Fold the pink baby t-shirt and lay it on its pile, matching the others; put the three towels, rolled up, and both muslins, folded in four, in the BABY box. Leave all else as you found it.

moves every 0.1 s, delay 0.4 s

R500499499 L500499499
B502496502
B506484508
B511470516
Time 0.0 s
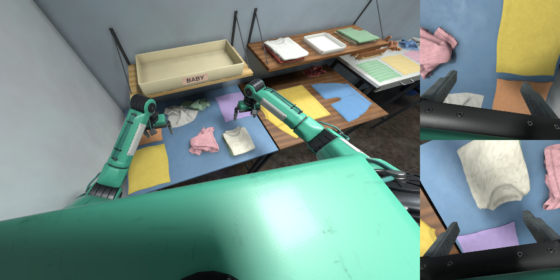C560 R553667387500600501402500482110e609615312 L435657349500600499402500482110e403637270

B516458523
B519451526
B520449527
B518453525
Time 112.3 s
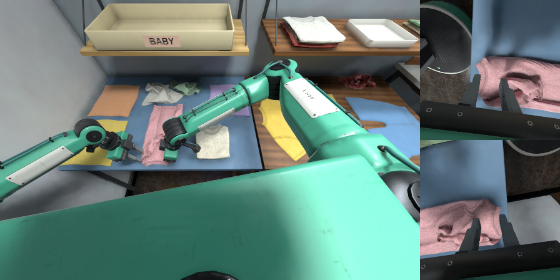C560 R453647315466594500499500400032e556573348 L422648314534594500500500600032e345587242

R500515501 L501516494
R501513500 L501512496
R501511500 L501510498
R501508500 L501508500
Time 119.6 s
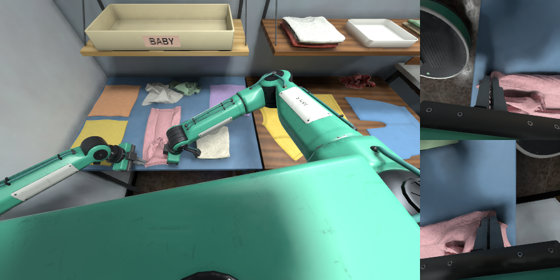C560 R453658318466594504499504400002e555580346 L422659311534593513498487599003e344587235

R501480515505501499500 L500480515503499501500
R501481515505501499500 L501481516503499501500
R501483516504501499500 L501482516503499502500
R500484517503501499500 L501483517
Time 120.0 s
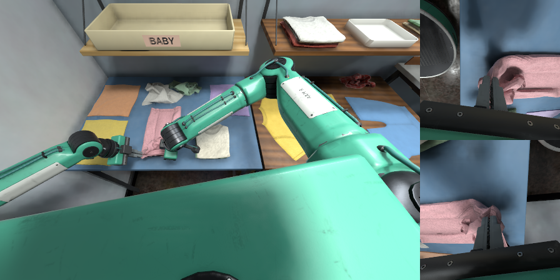C560 R453646323466592521496521402002e553570348 L421647317534591525496475597003e343583234

R500484518502501498500 L500484518502500501500
R501485517 L500485518501500501500
R501487518 L501486518
R501487519500500500500e506489501 L501487519500500501500
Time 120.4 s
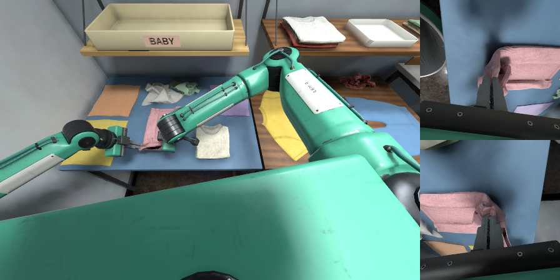C560 R453638330468590528495528404002e553564349 L421639324532590529495471596003e343584238

R501487520499500499500e505487501 L501487520499500502500
R500487520 L500487520498500502500
R500488520498500500500 L500488520498500501500
R500490521497499500500 L500489521498500500500
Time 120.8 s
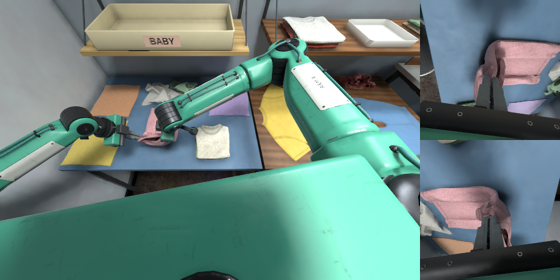C560 R453632338470591530495530405002e555559350 L421633332531590530496470595003e345585244

R500493521497499500500 L501492521498500500500
R501495521498500500500 L501495521497500501500
R501499521498500500500 L500499521497500501500
R501502522497499500500 L500501522498501500500
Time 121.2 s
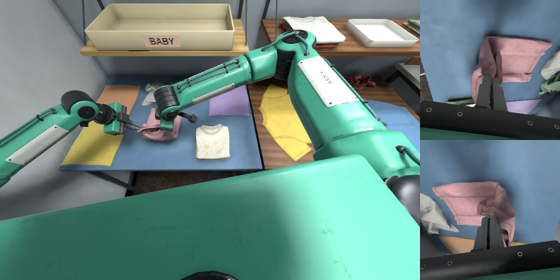C560 R452627347471592528495528404002e557555350 L421628341529592527496473596003e348587254

R501506522497499500500 L501506521497501500500
R501508522497500500500e498505500 L501508522497500501500
R501511521497500500500 L500511522497500501500e513503522
R500512522497500500500 L500512522497500500500
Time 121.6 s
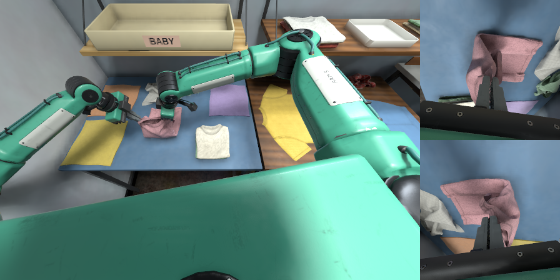C560 R452625357471593524496523403002e559555350 L420626351529593523497477597003e352588263

R500512522497499501500 L500512522497500500500
R501514521497499500500 L501513521497501501500
R501514520497500500500 L501513521497501501500
R501514520497500500500 L500514520498500500500
